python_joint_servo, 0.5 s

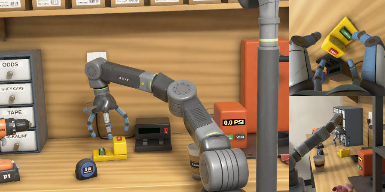R joints -100 -60 -100 52 113 -106 -123, 373 -481 111, -13 -6 -99, 7 -100 5, 108, tips 0 -62 147, 62 0 147, 0 62 147, -62 0 147. Camera 265 1324 611, -2 -98 -20, -100 3 -4
arm.servo_j([-1.753, -1.043, -1.751, 0.902, 1.977, -1.851, -2.147])
arm.gripper.move(0.108)
arm.move_thumb(0.000, -0.062, 0.147)
arm.move_index(0.062, 0.000, 0.147)
arm.move_middle(0.000, 0.062, 0.147)
arm.move_ring(-0.062, 0.000, 0.147)

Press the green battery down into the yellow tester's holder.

arm.servo_j([-1.586, -1.051, -1.661, 0.996, 2.037, -1.790, -2.181])
arm.gripper.move(0.109)
arm.move_thumb(0.000, -0.063, 0.147)
arm.move_ring(-0.063, 0.000, 0.147)
